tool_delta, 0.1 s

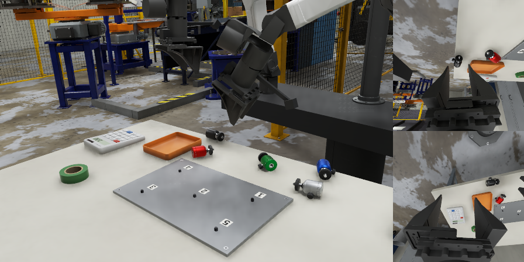R -25 174 1028, -6 100 -3, 46 0 -89, 75. L 94 276 838, -42 83 36, -55 8 -83, 44. Camera 354, -2 34 94, 100 5 0

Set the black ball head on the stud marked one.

R500500500 L484500536507493519500
